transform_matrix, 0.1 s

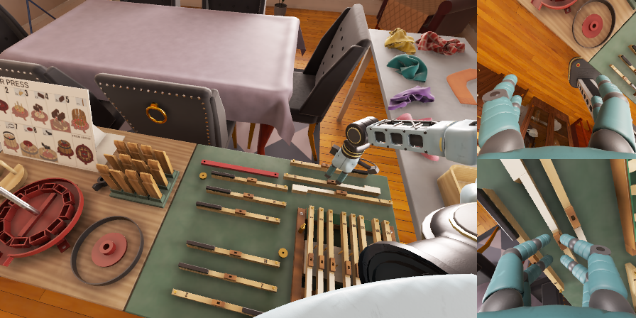R 389 -518 58, 2 0 -100, -43 90 -1, 13, tips 18 -16 130, 19 13 130, -19 14 130, -19 -13 130. L 339 407 371, 0 0 -100, 0 -100 0, 112, tips 19 66 131, 19 -66 131, -19 -66 131, -19 66 131. Base. Camera 121 -31 729, 56 -25 -79, -41 -91 0
right matrix: -0.902 -0.432 0.020 0.389 -0.432 0.902 -0.001 -0.518 -0.017 -0.010 -1.000 0.058; gripper: 0.013; thumb: 0.018 -0.016 0.130; index: 0.019 0.013 0.130; middle: -0.019 0.014 0.130; ring: -0.019 -0.013 0.130
left matrix: 1.000 0.000 -0.002 0.339 0.000 -1.000 0.001 0.407 -0.002 -0.001 -1.000 0.371; gripper: 0.112; thumb: 0.019 0.066 0.131; index: 0.019 -0.066 0.131; middle: -0.019 -0.066 0.131; ring: -0.019 0.066 0.131
base: 0.000 0.000 0.000

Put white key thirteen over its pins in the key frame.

right matrix: -0.721 -0.693 0.008 0.387 -0.693 0.721 -0.001 -0.516 -0.005 -0.006 -1.000 0.058; gripper: 0.016; thumb: 0.018 -0.017 0.131; index: 0.019 0.017 0.131; middle: -0.019 0.017 0.131; ring: -0.019 -0.016 0.131
